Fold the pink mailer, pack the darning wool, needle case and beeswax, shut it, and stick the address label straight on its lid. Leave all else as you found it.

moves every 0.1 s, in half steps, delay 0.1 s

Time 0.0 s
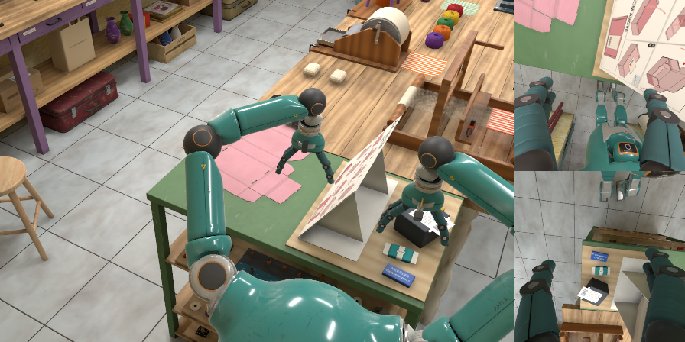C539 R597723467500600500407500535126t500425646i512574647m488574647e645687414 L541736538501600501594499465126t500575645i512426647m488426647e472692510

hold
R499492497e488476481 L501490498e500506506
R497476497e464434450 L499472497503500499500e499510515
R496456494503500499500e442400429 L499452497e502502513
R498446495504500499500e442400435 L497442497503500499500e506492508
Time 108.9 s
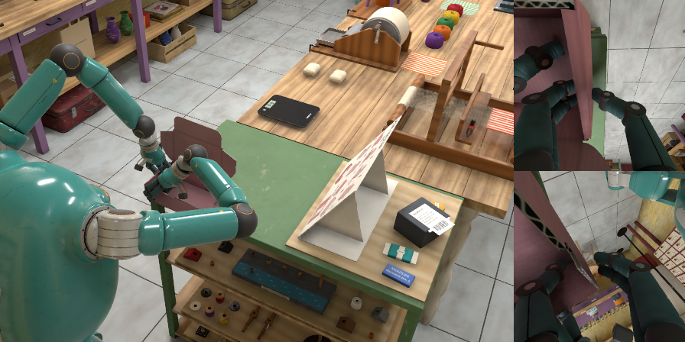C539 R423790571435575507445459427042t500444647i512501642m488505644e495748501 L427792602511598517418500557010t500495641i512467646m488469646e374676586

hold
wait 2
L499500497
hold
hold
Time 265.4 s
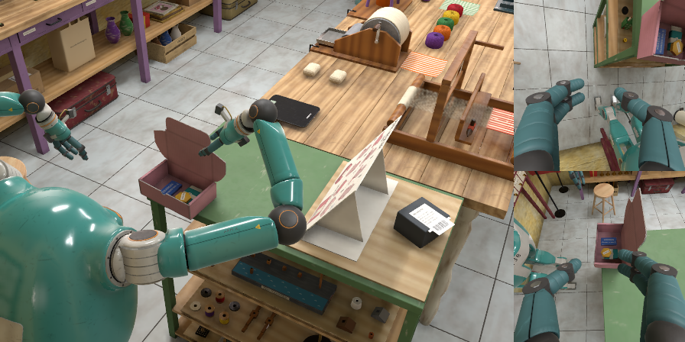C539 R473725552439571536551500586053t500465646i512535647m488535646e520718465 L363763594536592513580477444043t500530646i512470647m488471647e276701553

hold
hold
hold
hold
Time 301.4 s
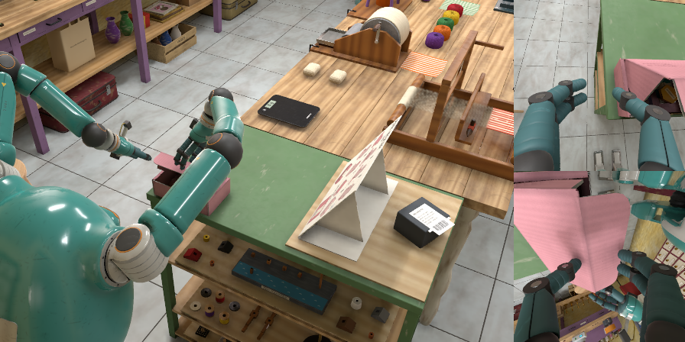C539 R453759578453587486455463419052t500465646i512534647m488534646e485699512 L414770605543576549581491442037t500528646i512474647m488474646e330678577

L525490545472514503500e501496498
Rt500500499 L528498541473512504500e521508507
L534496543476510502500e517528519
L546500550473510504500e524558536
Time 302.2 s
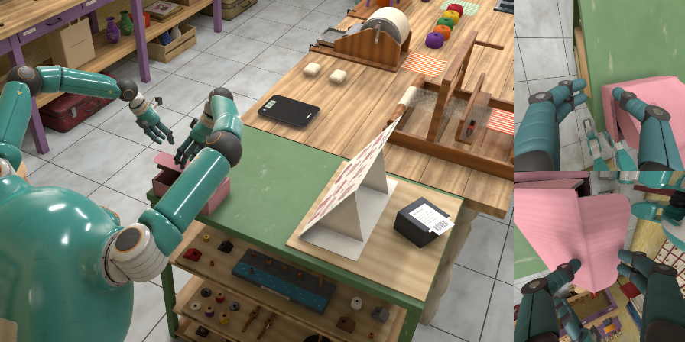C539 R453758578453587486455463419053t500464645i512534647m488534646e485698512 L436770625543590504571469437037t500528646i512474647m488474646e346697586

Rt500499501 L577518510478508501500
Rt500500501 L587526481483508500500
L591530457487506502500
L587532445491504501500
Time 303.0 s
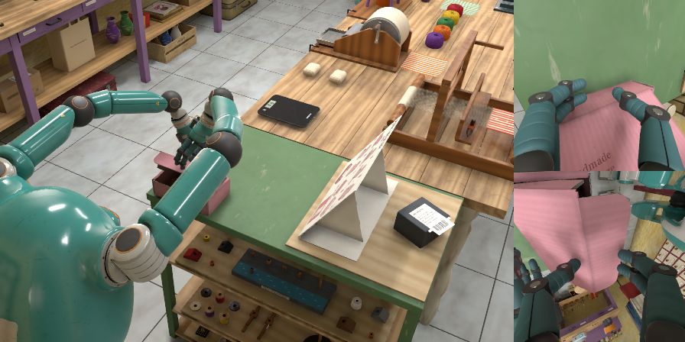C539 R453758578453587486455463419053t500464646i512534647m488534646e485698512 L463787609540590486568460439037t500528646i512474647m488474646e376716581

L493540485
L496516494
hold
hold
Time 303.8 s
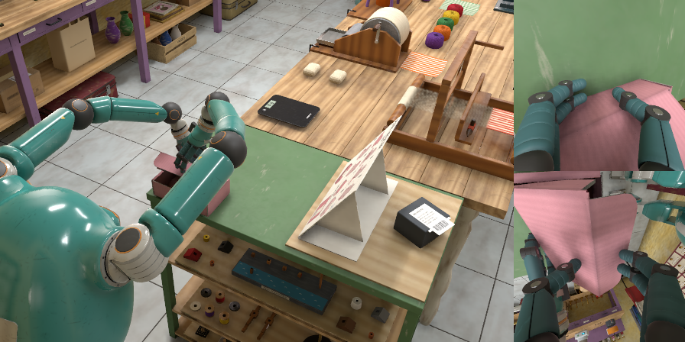C539 R454763578461592500451479415053t500465646i512537647m488534646e489694506 L462790608541590485567460438037t500528646i512474647m488474646e375718582

R499530497534500482500i500497500
R499530497532500481500
R501530503529500485500i500496500
R504532508526500486500i500495500
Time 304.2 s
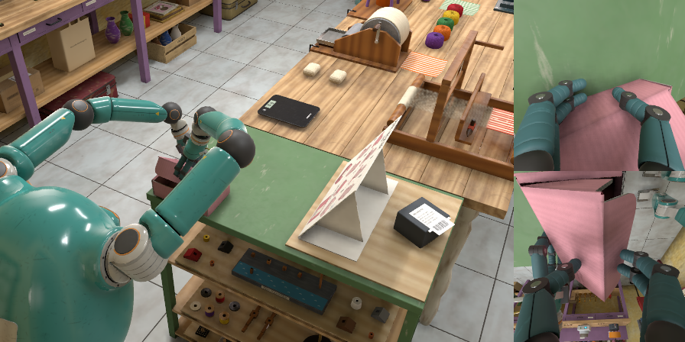C539 R453769578473594521450505413054t500465646i512537647m488534646e493688500 L462790608541590485567459438037t500528646i512474647m488474646e375718582

R507534509522502486500
R506534508521502488500i500494500
R500534500526500486500i500493500
R496528492529500483500
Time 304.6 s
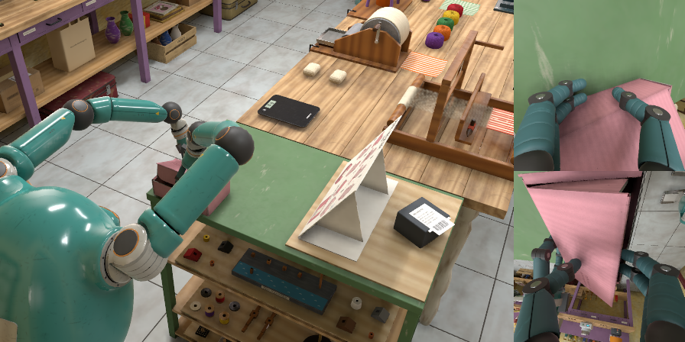C539 R454776580482591537451524416054t500465646i512537647m488536646e490683499 L462791608541590485567459438037t500527646i512474647m488474646e375718582

R496516492521500488500i500493500
R499506497508500496500i500493499
hold
hold
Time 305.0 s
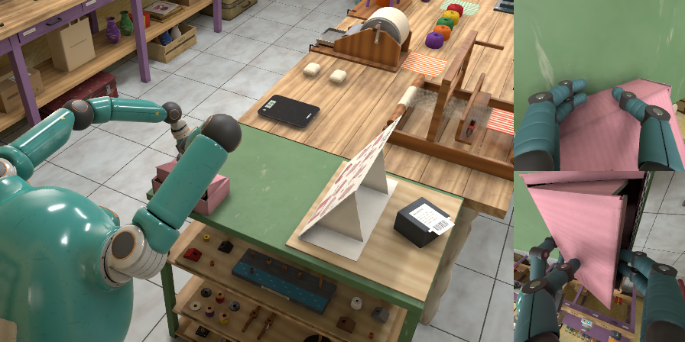C539 R453778578486588545453534419054t500463646i512535647m488535646e484677500 L462791608541590485567459438036t500527645i512474647m488474646e375718582

Lt500501500
Rt500502499
R501500503490500505500
R501496503477500511500
R502496501469500517500
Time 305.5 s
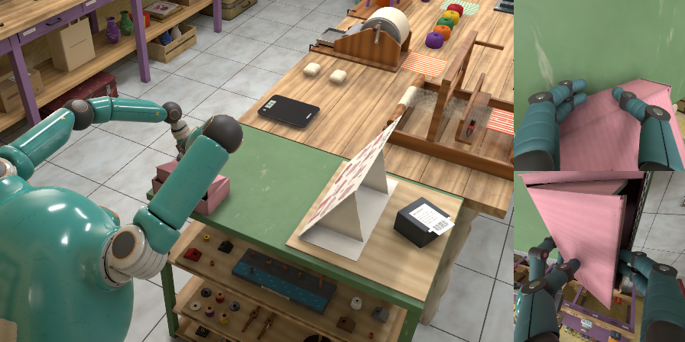C539 R453777578483591538452526416055t500463645i512535647m488535646e489682500 L462791608541590485567459438036t500527645i512474647m488474646e375718582

R499498497468500519500t500503500
R497504497466500520500t500503500i500496499m500499500
R498510495466500520500t500507500m500496500 Lt500502500
R496518494468498519500t500509499i500494499m500495499
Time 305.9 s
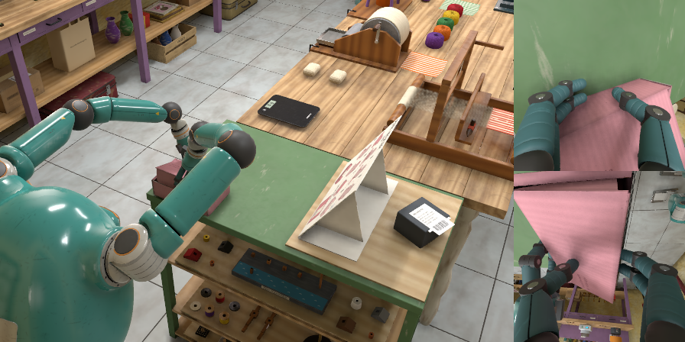C539 R453776578473594521449504414057t500461645i512535647m488535646e493692502 L462790608541590485567459438036t500527645i512474647m488474646e375718582

R494526492473498516500t500510499i500494499m500494499
R494522492482500511500t500511499i500493499m500494499
Rt500499501i500502501m500503501
Ri500504501 Lt500499500
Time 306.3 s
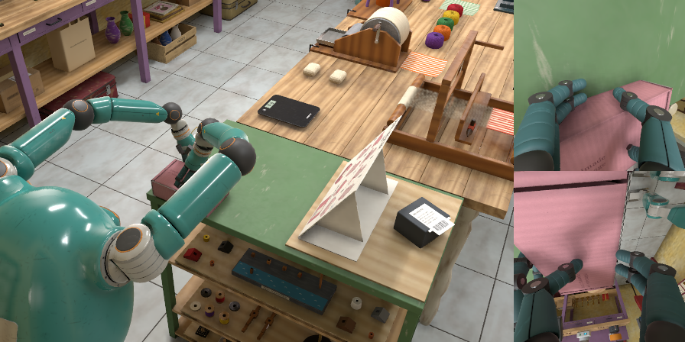C539 R453780577465593507450488414043t500469644i512530646m488530646e493698505 L462791607541590485567459438038t500529645i512474647m488474646e375718582

Rt500494502
R498502499t500500501i500497500m500497500 L499500502t500498500i500503500m500502500
R498468499t500510501i500488500m500488500 L495482502t500490500i500511500m500510500
R501422498499498502500t500511500 L490458505502502501500t500488500i500512500m500511500e487464502
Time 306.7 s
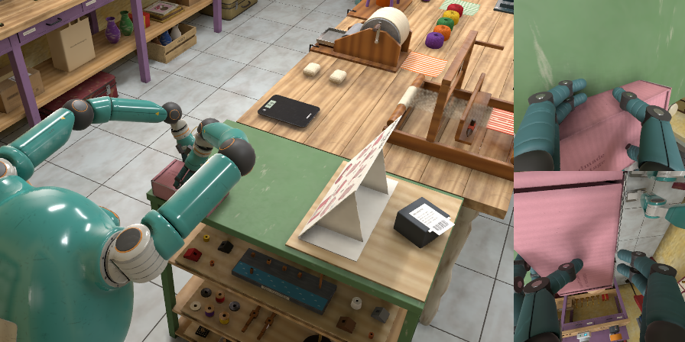C539 R452779576465593507450487415048t500468646i512532647m488532647e493697505 L462790607541590485567460438036t500527645i512475647m488475646e374717582

R515398482506492500500t500503500i500498500m500498500 L482442504t500489500i500507500m500510500e480452504
R535410461513486498500t500509497i500493498m500493498 L475448500502500501500t500496499i500504499m500503500
R553430444520480498500t500502500i500498500m500498500 L467458497503498499500t500499500i500502500m500501500
R565446436524476498500t500510497i500492498m500492498 L460464494503498499500t500496499i500504499m500503499
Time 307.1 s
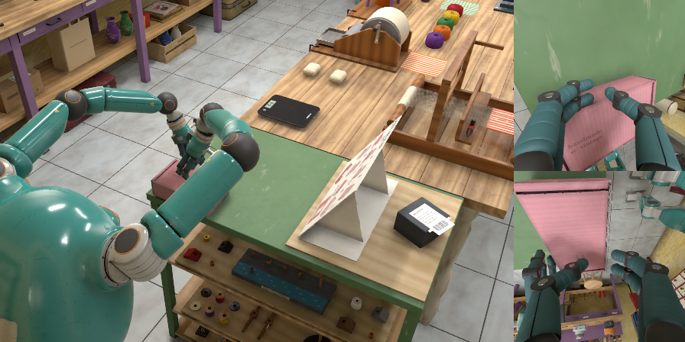C539 R457760571465593511456494411028t500478645i512523646m488523646e499687492 L458779608541590487567460437015t500516645i512484646m488485646e367707584

R571454429525474496500t500514495i500489497m500489497 L450470491504496499500t500489496i500509497m500508497
R572454427527472495500t500500501i500499500m500499500e549490388 L446472490504496499500t500500501i500501500m500501500
R572456427527472495500t500494503i500503502m500503502 L446472490504496499500t500499500i500502500m500501500
R572456427527474496500 L446474490505496498500t500505503i500497502m500497502
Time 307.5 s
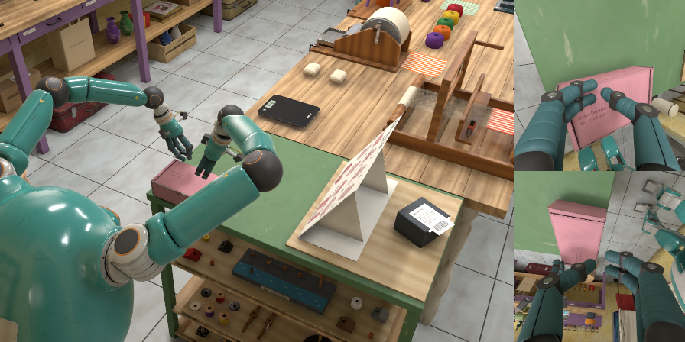C539 R472749556465591523474514404013t500486643i512516645m488516645e510685467 L447772607542590491568462437005t500511644i512489645m488489645e354697584

R571462429525474496500t500495501m500503501 L445484487504496499500t500502501i500498501
R573456430527474496500i500501500 L446476490504496499500m500499501
R571456429527474496500 L444474489504496499500
R572456427527474496500 L444476489504496499500
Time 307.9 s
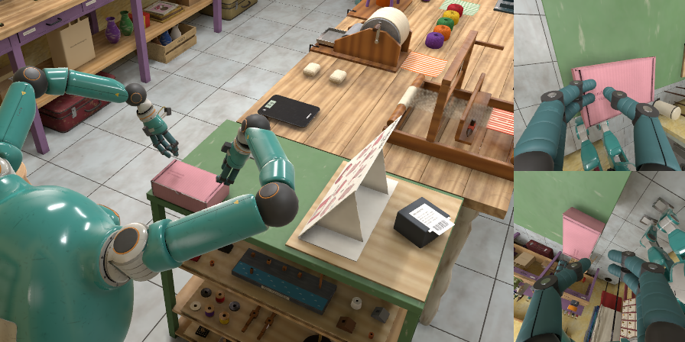C539 R488740540462586534493534406025t500478645i512520647m488520647e515690443 L435767605544590496570464438011t500514645i512487647m488486647e341691584

R570456431527474495500 L447476488504496499500
R570458433528474493500 L446476490504494499500
R561466441529476491500 L446476490504494499500
R550472452529480489500 L445476487504496499500
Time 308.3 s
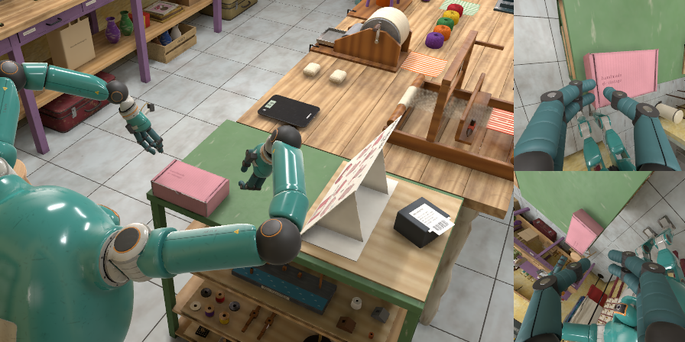C539 R502730525459580544512552416025t500478645i512521647m488521647e513694425 L424762603545589501572465440011t500514645i512487647m488486647e328685580

R543480460530482487500 L445480487504496499500
R539486467531484483500e485522451 L445480487504496499500
R533488471531486483500e485524452 L445482487504496501500e445490477
R530490474531488483500e484522454 L444484485e448490473
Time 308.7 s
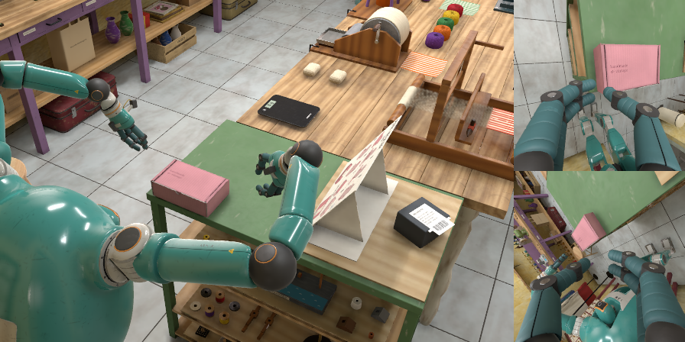C539 R511727517461573556529567432025t500478645i512521647m488521647e510698414 L411758600545589506573467441011t500514645i512487647m488486647e315684576

R527488476532490481500e482518454 L446478484504498501500e444494472
R525496477532490481500 L445488481
R524498479532490481500 L445492481501498504500
R526498481532490481500 L443494480501498504500
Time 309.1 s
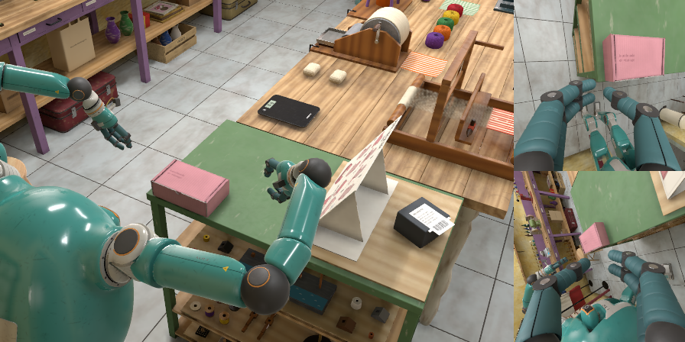C539 R517724512466563569544576452025t500478645i512521647m488521647e505702404 L399754597544589509575468442011t500514645i512487647m488486647e302684570

R524498481532492481500 L443494480501498504500
R524498481532492481500 L446496479499498504500
R523498483532492481500 L446498477498498506500
R523498483532492481500 L446498477498498506500
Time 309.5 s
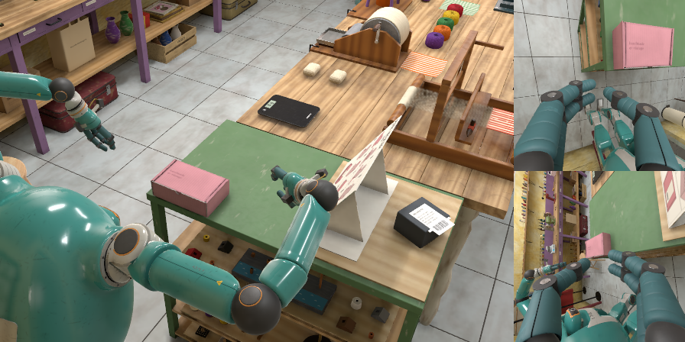C539 R522723508469550581558577474025t500478645i512521647m488521647e501707398 L387753592542591509577471443011t500514645i512487647m488486647e291689565

R523498483532490481500 L446500477498500506500
R523498483532490479500 L445500477498500506500
R523498483532492479500e495536490 L445500477500498506500
R522498484532492481500 L448500478500498506500
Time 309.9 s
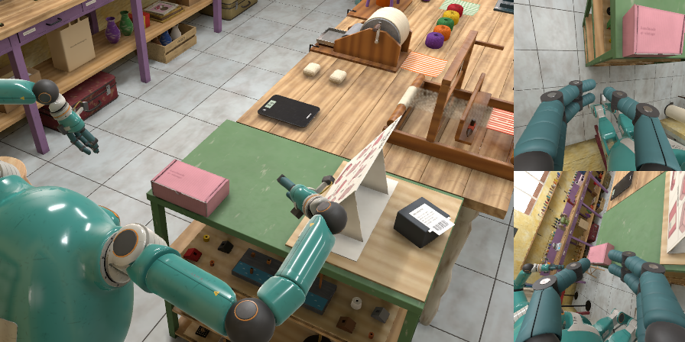C539 R528722504469533589571570499025t500478645i512521647m488521647e499713394 L373753587537592509579474444011t500514645i512487647m488487647e281696558

R517498489521494488500 L465500486498500506500
L485500495
hold
R499502502500500500500
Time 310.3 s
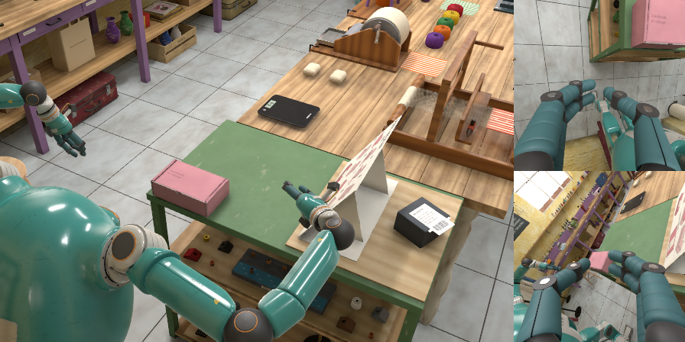C539 R530722503469526591575566507025t500478645i512521647m488521647e499716394 L369753585535593508579475444011t500514645i512487647m488487647e277699555

hold
hold
B500499500
B500497501
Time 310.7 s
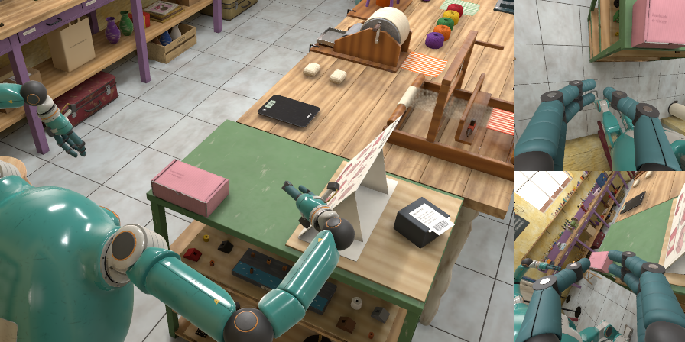C539 R530722503469526591575566507025t500478645i512521647m488521647e499716394 L369753585535593508579475444011t500514645i512487647m488487647e277699555

B500495502
B500493502
B500491502
B500489503
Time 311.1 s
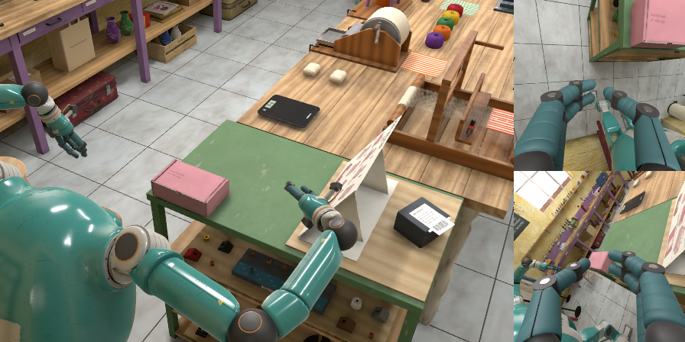C539 R532722502468526591575566507025t500478645i512521647m488521647e502716393 L370753583535593508580475445011t500514645i512487647m488487647e279699553

B500486504
B500484505
B500482505
B500480505
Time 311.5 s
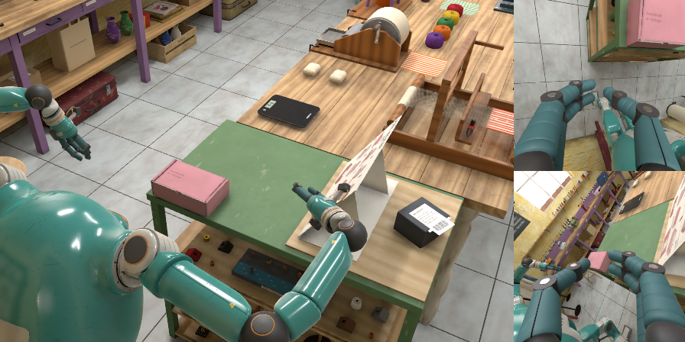C539 R537722501467526591575566508025t500478645i512521647m488521647e509716391 L375753580535593509580475446011t500514645i512487647m488487647e284699548

B500478506
B500477507
B500475507
B500473507
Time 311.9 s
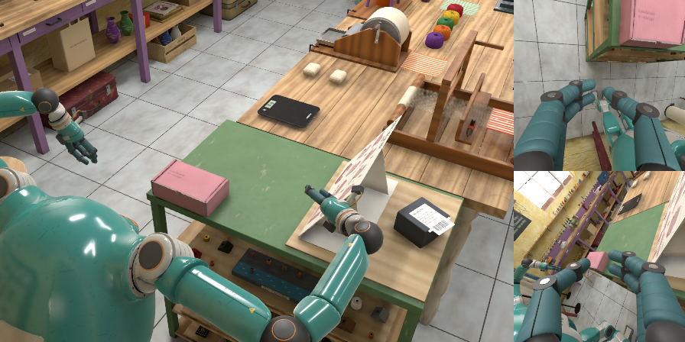C539 R545722499465526590575566510025t500478645i512521647m488521647e519716388 L381753575535593510581475448011t500514645i512487647m488487647e291699541

B500471508
B500470509
B500468509
B500467509
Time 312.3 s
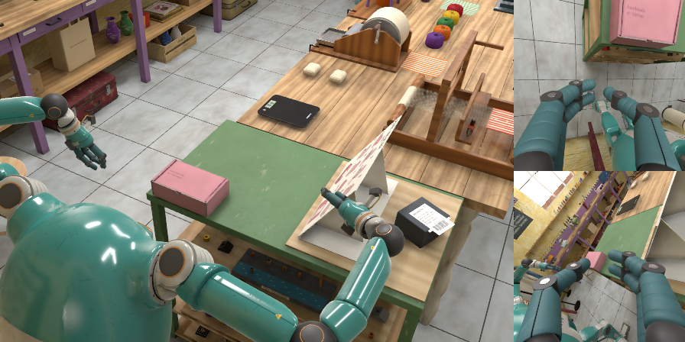C539 R556722496463526589574566512025t500478645i512521647m488521647e532716385 L389753568535593510583475450011t500514645i512487647m488487647e300699532

B500466510
B500465510
B500463510
B500462511
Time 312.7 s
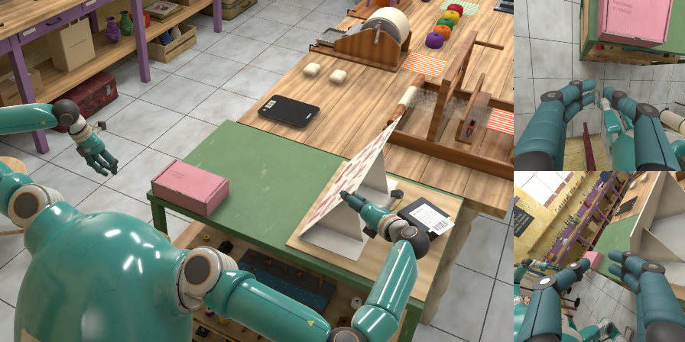C539 R568722493460526588574566514025t500478645i512521647m488521647e547716382 L399753560534593511584475452011t500514645i512487647m488487647e311699522

B500461511
B500461511
B500460511
B500460511
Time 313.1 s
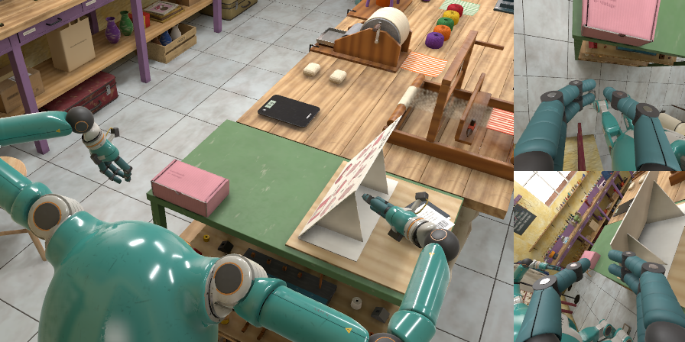C539 R581722491457526587573566516025t500478645i512521647m488521647e565716379 L411753552534593513586475455011t500514645i512487647m488487647e324699511

B500460511
B500460512
B500459512
B500459512
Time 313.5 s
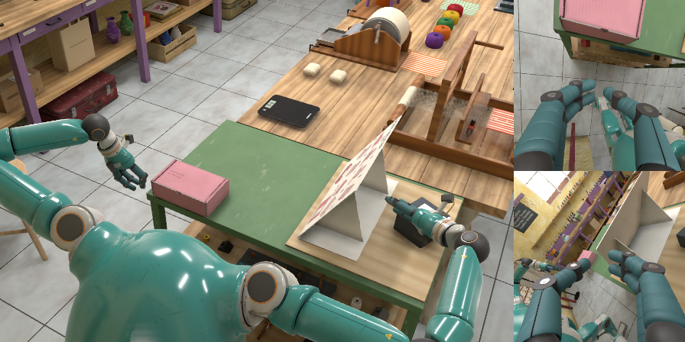C539 R597722489454526585573566519025t500478645i512521647m488521647e583716376 L424753543533593514587475458011t500514645i512487647m488487647e338699500

B500459511
B500459511
B500460511
B500461511
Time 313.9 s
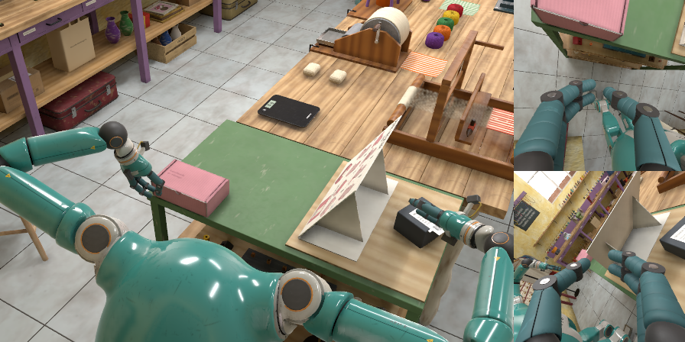C539 R610722487451526583572566521025t500478645i512521647m488521647e601716374 L436753536533593515589475461011t500514645i512487647m488487647e352699489

B500461511
B500461511
B500463511
B500464511
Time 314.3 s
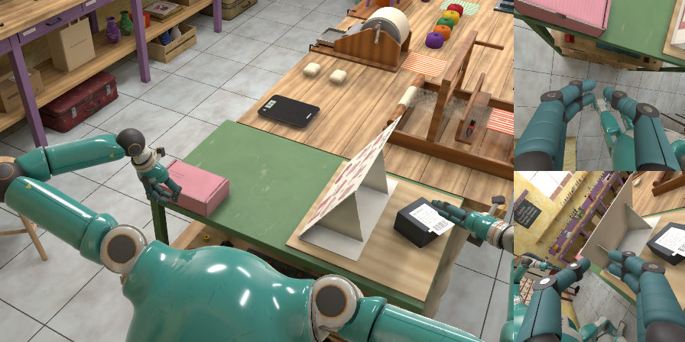C539 R623722486449526582571566524025t500478645i512521647m488521647e618716373 L448753530532593516590475464011t500514645i512487647m488487647e365699480

B500465510
B500466509
B500467509
B500468509
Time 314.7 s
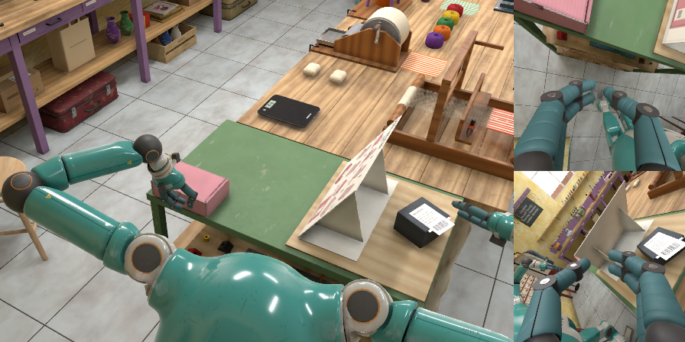C539 R635722486446526580571566526025t500478645i512521647m488521647e633716372 L458753524532593517591475467011t500514645i512487647m488487647e378699472

B500470509
B500472508
B500473507
B500475507
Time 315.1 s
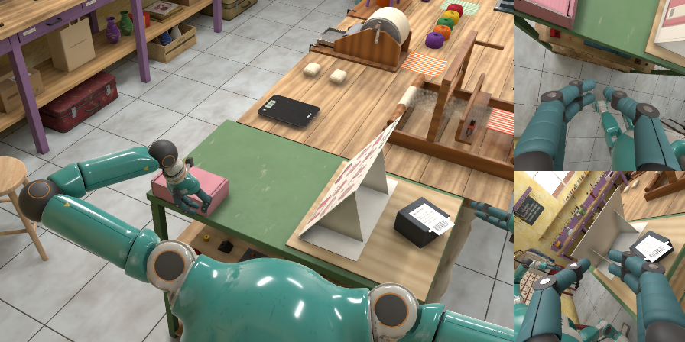C539 R645722485444526579570566528025t500478645i512521647m488521647e646716372 L468753519531593518592475469011t500514645i512487647m488487647e388699465

B500477507
B500478506
B500480505
B500482505
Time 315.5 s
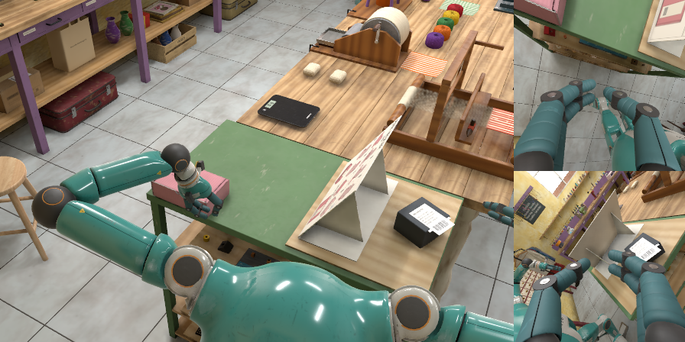C539 R654722485443526578569566529025t500478645i512521647m488521647e656716372 L476753516531593518592475471011t500514645i512487647m488487647e397699460

B500485505
B500487504
B500489503
B500491502
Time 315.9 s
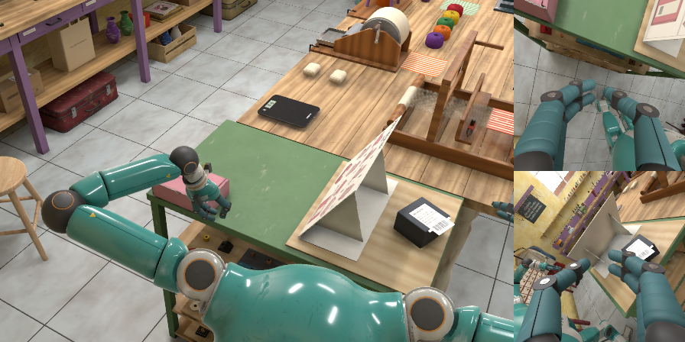C539 R658722486442526577569566530025t500478645i512521647m488521647e662716372 L479753514531593519593475472011t500514645i512487647m488487647e402699458

B500493502
B500495502
hold
hold
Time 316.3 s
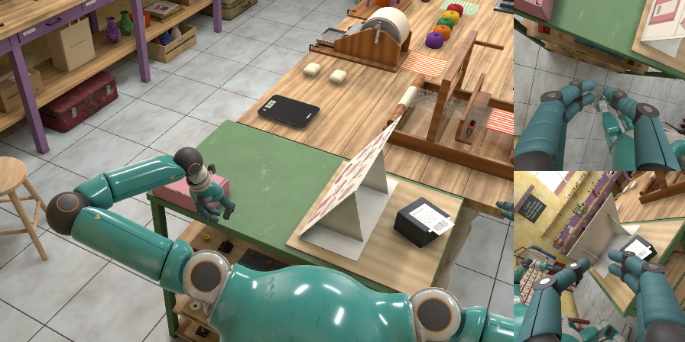C539 R660722486441526577569566530025t500478645i512521647m488521647e665716372 L481753513531593519593475472011t500514645i512487647m488487647e404699456

hold
R508534520499496502500
R518570540499490502500
R523586550497488501500e521450579
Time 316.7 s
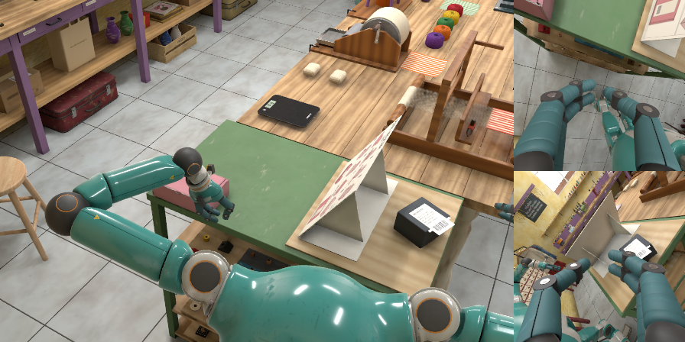C539 R661729490438526575567567532025t500478645i512521647m488521647e667714378 L481753513531593519593475472011t500514645i512487647m488487647e404699456

R521584550497488503500e515430596
R522586548497490503500e511434616
R522584548499490502500e507460627
R519582549500492500500e504494624
